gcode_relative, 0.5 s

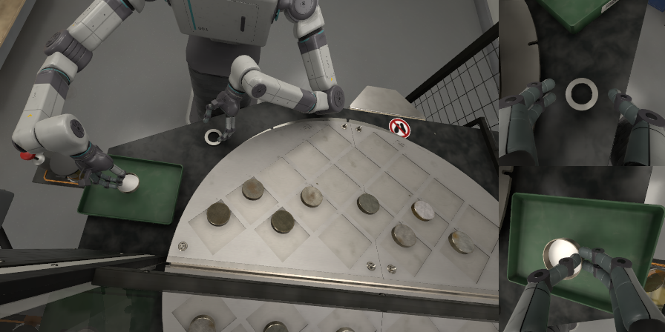R 734 -258 75, 26 23 -94, 21 -96 -18, 0, tips 0 -9 145, 12 3 145, -12 6 146. L 493 20 66, 48 -36 -80, -70 -71 -10, 79, tips 0 49 146, 12 -47 147, -12 -48 147. Camera 895 100 880, -32 7 -94, -10 99 11

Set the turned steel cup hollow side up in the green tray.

T1 G91 G1 X5.1 Y-17.1 Z-43.8 A-1.0 B5.4 C0.1 S0.3
T2 G91 G1 X0.1 Y-0.4 Z-3.1 A0.0 B0.0 C0.0 S79.8
